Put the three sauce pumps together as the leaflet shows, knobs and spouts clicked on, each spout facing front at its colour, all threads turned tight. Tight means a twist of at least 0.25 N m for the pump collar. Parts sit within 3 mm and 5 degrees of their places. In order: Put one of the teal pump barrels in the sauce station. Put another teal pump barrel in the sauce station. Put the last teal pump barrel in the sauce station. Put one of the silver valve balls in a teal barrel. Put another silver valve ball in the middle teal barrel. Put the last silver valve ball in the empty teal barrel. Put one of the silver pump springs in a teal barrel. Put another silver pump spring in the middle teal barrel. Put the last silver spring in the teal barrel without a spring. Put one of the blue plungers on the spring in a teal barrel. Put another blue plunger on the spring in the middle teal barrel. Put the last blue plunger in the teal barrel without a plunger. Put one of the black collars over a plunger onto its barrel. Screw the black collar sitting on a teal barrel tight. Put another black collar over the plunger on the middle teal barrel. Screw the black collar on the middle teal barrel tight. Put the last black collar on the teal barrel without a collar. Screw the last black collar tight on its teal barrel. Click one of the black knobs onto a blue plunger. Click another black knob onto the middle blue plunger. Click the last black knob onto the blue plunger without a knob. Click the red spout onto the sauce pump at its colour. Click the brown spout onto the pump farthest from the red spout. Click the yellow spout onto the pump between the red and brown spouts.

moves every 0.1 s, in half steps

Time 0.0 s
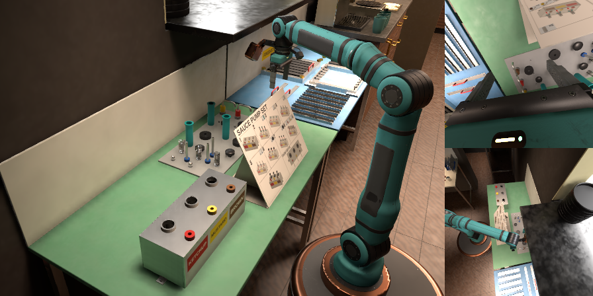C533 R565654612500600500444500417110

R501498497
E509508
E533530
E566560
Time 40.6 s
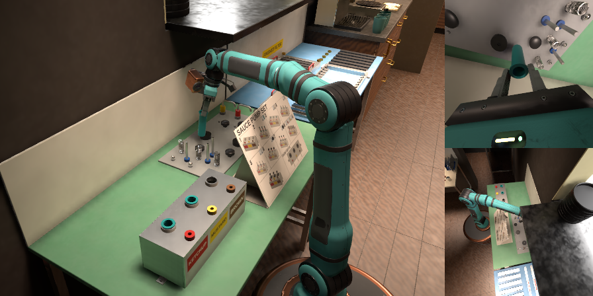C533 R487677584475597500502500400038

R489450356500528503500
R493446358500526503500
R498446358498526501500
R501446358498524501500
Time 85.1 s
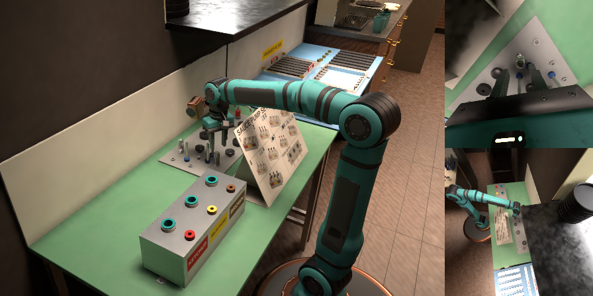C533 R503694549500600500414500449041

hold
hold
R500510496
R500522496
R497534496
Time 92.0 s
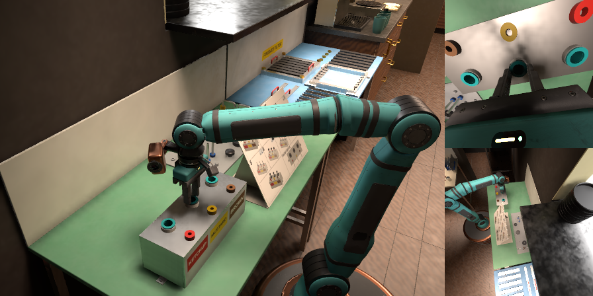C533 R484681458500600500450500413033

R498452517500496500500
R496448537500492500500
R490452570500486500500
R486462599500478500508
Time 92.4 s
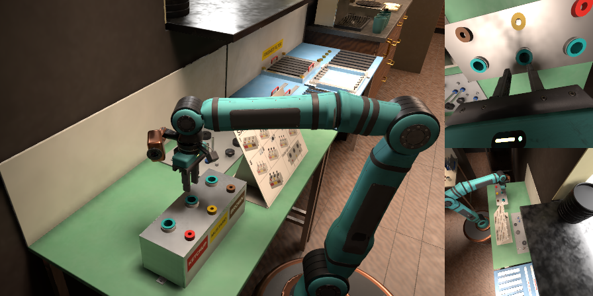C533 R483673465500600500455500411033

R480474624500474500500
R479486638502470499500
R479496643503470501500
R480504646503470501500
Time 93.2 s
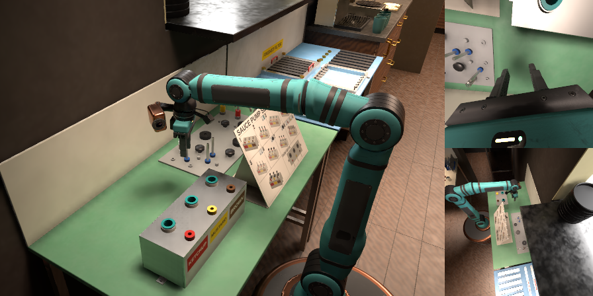C533 R475674510500600499486499401041

R478522645502470500500
R479526645502470500500
R477530644502470500500
R477532644502470500500
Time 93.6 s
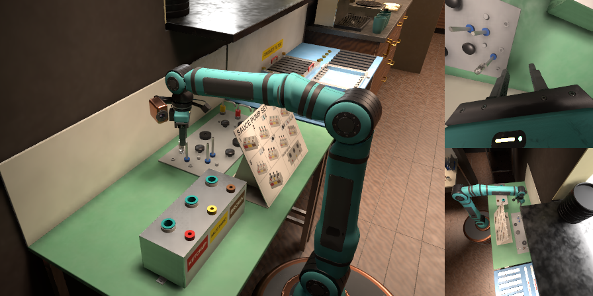C533 R472677530500600499501499400041

R477536644502470500500
R476540641502472500500
R477546632502474500500
R477548624502476500500
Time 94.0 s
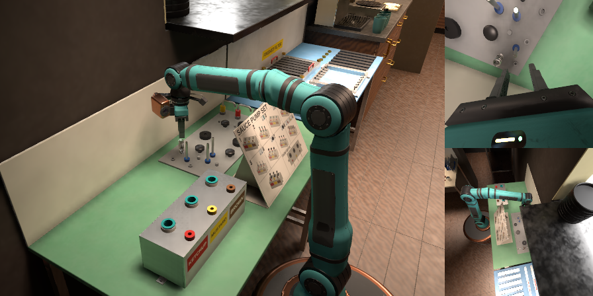C533 R467685555500600499518499402041

R480550602502480500500
R484550578502486500500
R489542549
R495532526
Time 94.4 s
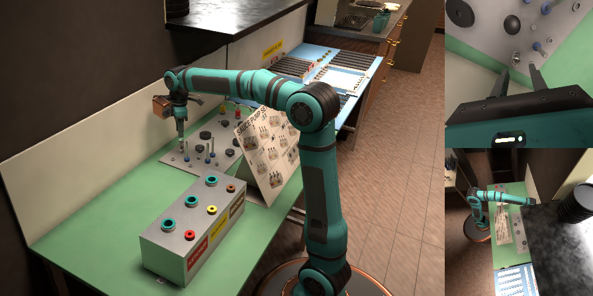C533 R465692568499600500526500403041

R499518510501498498500
R499508502
hold
hold
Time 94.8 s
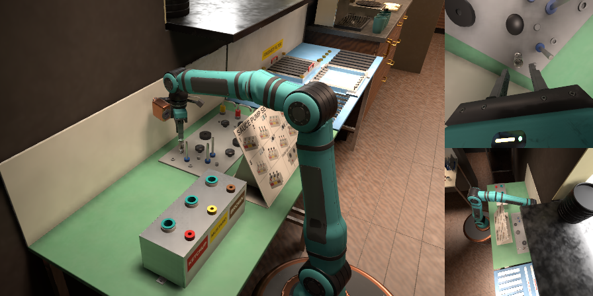C533 R464694569500600500527500404041

hold
R502510499
R504522501
R506536501
R506538501
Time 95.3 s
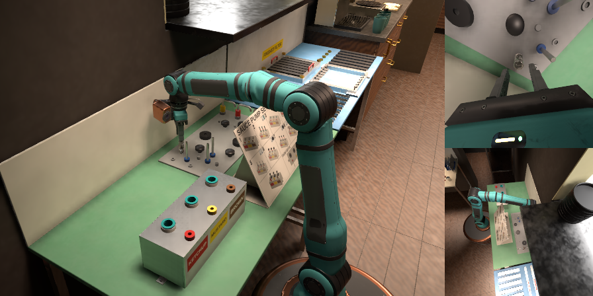C533 R465698569500600500527500404041

R506534500
R504524499
hold
hold
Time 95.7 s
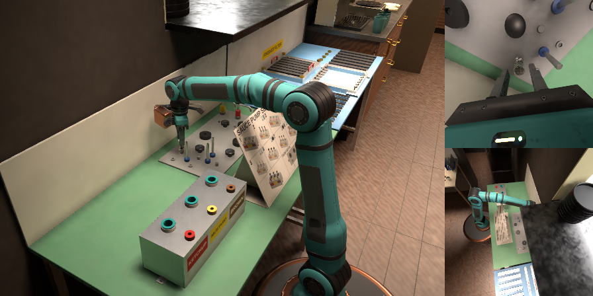C533 R465702569500600500527500404041

hold
R500498498500500500460
R500498498500500500460
R500498498500500500473
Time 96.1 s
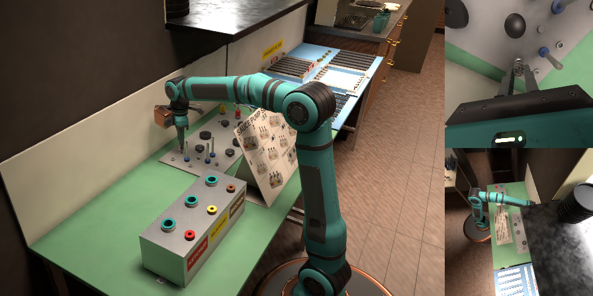C533 R465703569500600500527500404021

hold
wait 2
R500482498
R501462496
R501438488500500502500
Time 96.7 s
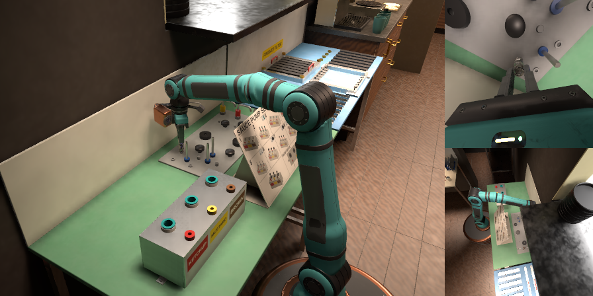C533 R465700569500600500527499404021

R502420474501502504500
R499406448500508506500
R498398424500514506500
R502402401498522506500
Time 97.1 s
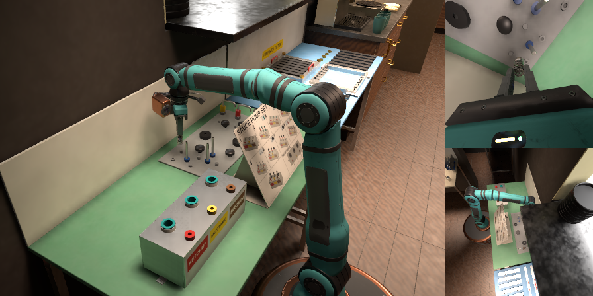C533 R465685561497600500522500402021

R511408389499526504500
R524420379499530504500
R534430374499532502500
R545440372499534502500
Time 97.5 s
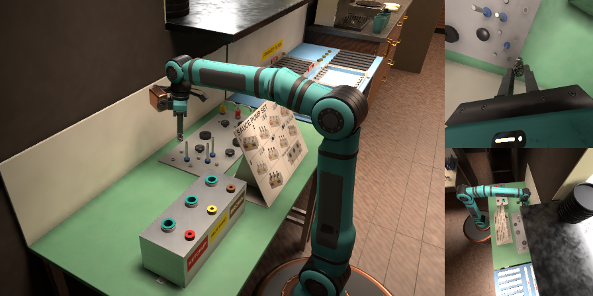C533 R468674544496600500508501400021

R551448371498534499500
R555452372498536500500
R560458369498536498500
R564464370498536498500
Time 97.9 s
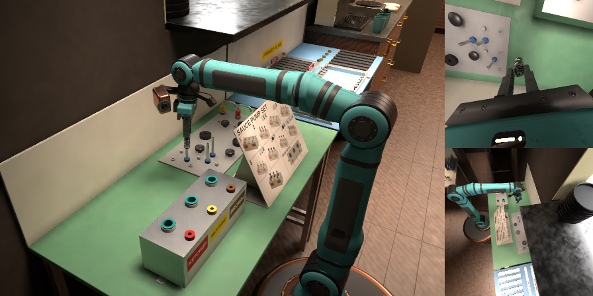C533 R477665521496600501485500401021

R566468371498534498500
R569474371498534498500
R571478372498534496500
R570486377498534496500
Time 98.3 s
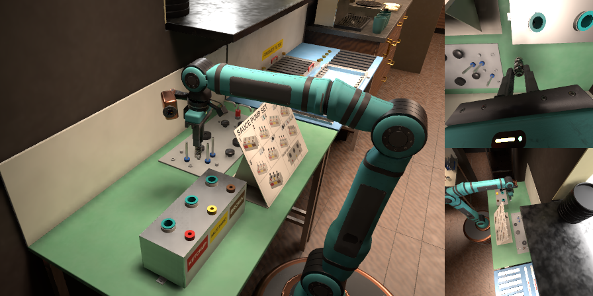C533 R488662500498600501466500406021

R567494383497532496500
R558508401497528497500
R547518422497522499500
R531524450497514499500
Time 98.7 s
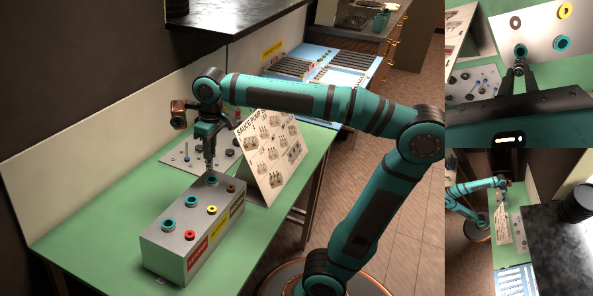C533 R496663486500600501454500411021

R517524472
R509516486
hold
hold
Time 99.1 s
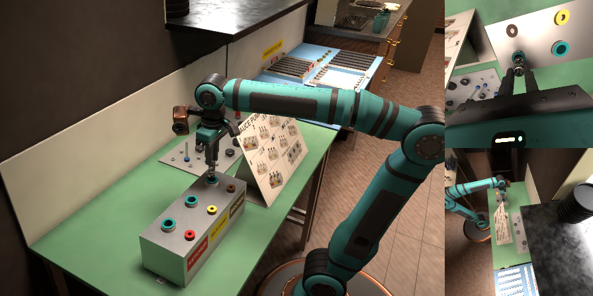C533 R498666483500600500451500413021

hold
hold
R502508499
R503516501
R503522501
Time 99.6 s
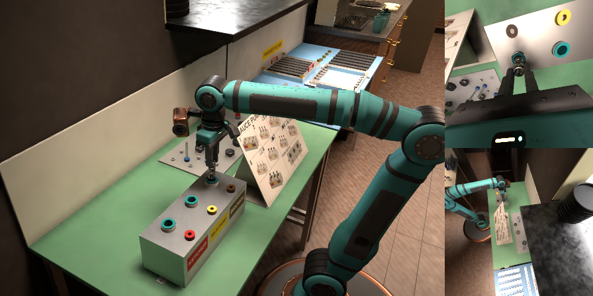C533 R498668483500600500451500413021

R503522501
R502518499
R502514499
hold
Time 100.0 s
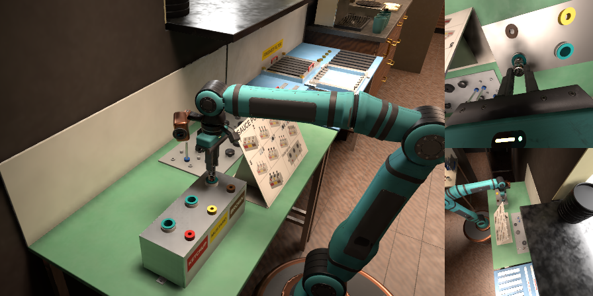C533 R498671483500600500451500413021

R502502499
hold
hold
R502514499
R502530499
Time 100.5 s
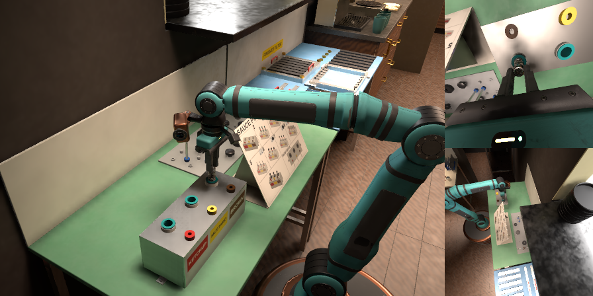C533 R498672483500600500451500413021

R502546499
R502552499
R502546499
R502534499500500500513
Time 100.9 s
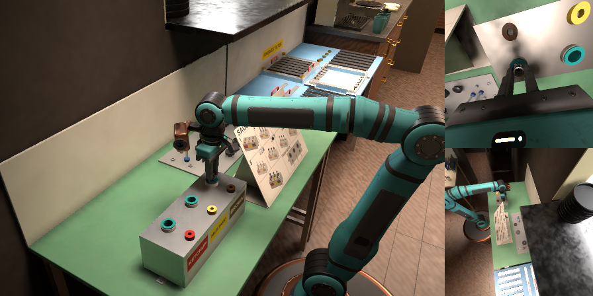C533 R498680483500600500451500413021

hold
R502508499
hold
R502498499
